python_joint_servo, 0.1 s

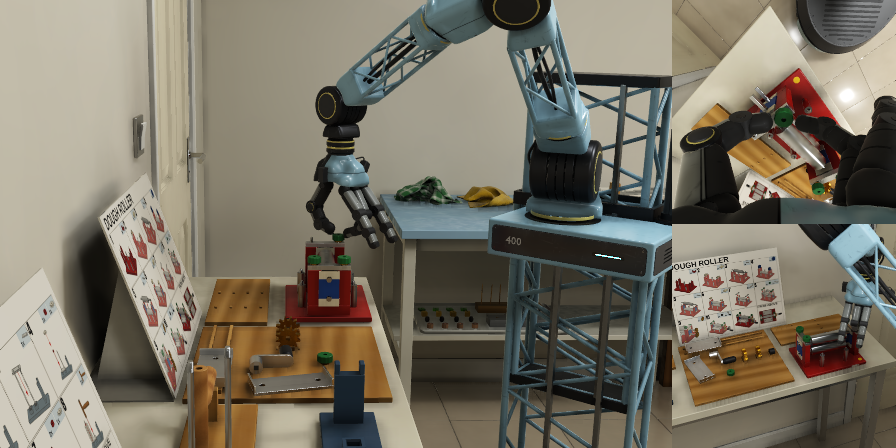R joints -12 43 -79 127 53 57 172, 374 -372 993, 0 0 -100, 3 100 0, 27, tips 0 -26 158, 30 118 163, 0 24 160, -30 115 164. Torso joints 498. Base. Camera 1805 712 1404, -78 -59 -21, -61 79 2
arm.servo_j([-0.206, 0.748, -1.386, 2.222, 0.921, 0.995, 3.002])
arm.gripper.move(0.027)
arm.move_thumb(0.000, -0.026, 0.158)
arm.move_index(0.030, 0.118, 0.163)
arm.move_middle(0.000, 0.024, 0.160)
arm.move_ring(-0.030, 0.115, 0.164)
torso.move(0.498)
base.move(0.000, 0.000, 0.000)

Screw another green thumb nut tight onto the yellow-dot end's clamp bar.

arm.servo_j([-0.204, 0.748, -1.386, 2.223, 0.922, 0.996, 2.789])
arm.gripper.move(0.026)
arm.move_index(0.030, 0.124, 0.158)
arm.move_ring(-0.030, 0.124, 0.158)
